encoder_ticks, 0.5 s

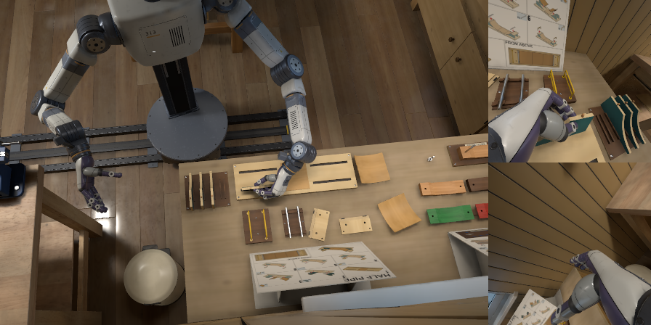R joints 13 49 5 124 -140 55 -58, 590 -318 333, 71 70 -9, 64 -69 -34, 96, tips 15 -12 123, 21 106 124, 4 106 125, -13 107 122, -28 104 102. L joints 52 31 -47 56 100 -61 6, 658 147 72, -34 -71 -61, -94 28 20, 4, tips 15 -36 124, 21 -55 126, 5 -55 125, -13 -53 121, -28 -51 109. Torso joints 703. Base. Camera 1052 -67 1528, -33 13 -94, 34 94 1
2192,2604,2106,3455,452,2676,1383,96,15,-12,123,21,106,124,4,106,125,-13,107,122,-28,104,102,2634,2397,1514,2689,3183,1355,2118,4,15,-36,124,21,-55,126,5,-55,125,-13,-53,121,-28,-51,109,703,0,0,2048

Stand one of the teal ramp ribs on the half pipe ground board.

2192,2604,2106,3455,452,2676,1383,96,15,-12,123,21,106,124,4,106,125,-13,107,122,-28,104,102,2601,2397,1544,2704,3194,1396,2054,0,14,-55,117,20,-42,121,5,-51,123,-12,-50,121,-28,-50,108,703,0,0,2048
